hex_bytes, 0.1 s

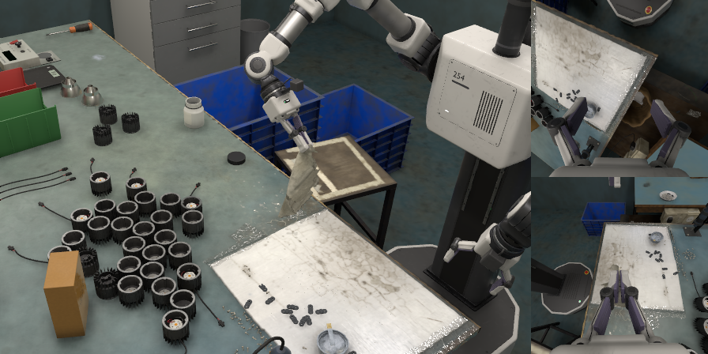R 124 768 1175, 53 62 -58, -74 0 -67, 2. L 452 850 838, -21 94 27, 81 32 -50, 96. Camera 1060, 2 59 80, 100 -4 0

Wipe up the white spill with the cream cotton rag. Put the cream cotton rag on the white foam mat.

837809849806838807FC1800800800800800800000
